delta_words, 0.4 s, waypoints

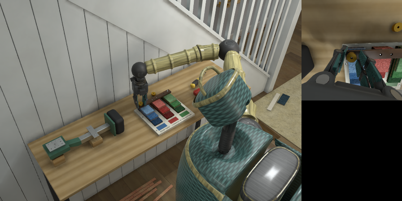R -53 1210 1304, 0 100 0, 95 0 32, 36. Camera 1289, 0 68 74, 100 -1 0

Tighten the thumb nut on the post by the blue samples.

R right 0 ccw 46
